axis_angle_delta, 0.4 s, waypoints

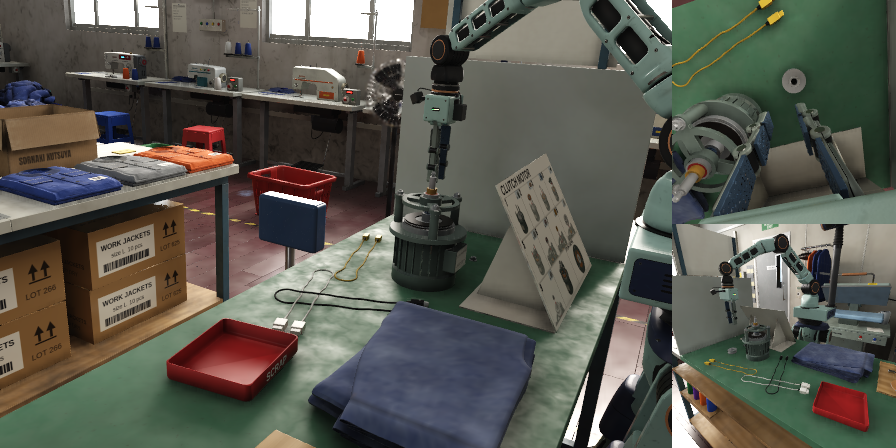R 556 -256 217, 1 0 -100, -1 -100 0, 34. Base. Camera 64 1067 520, 48 -82 -31, -86 -51 5

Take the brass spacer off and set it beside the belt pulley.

position: -2.2 6.9 6.8; rotation: 0.44 0.90 0.06 0.4
base: 0.0 0.0 0.0
